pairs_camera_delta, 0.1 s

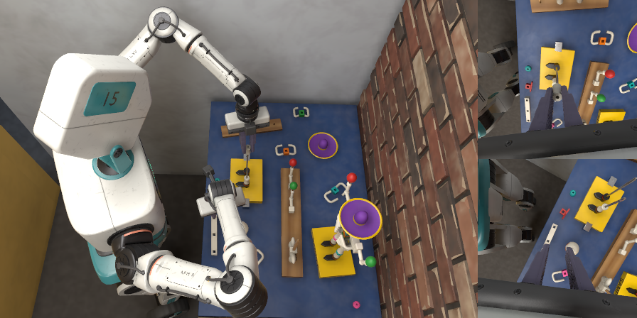R -57 163 1322, -6 30 95, 95 -27 14, 34. L 29 -36 1411, 2 58 81, 97 -20 12, 17. Base. Camera 1474, 1 -44 -90

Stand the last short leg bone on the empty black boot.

R: position x=+0 y=+0 z=+0 | L: position x=+1 y=+2 z=+3 grip=-17
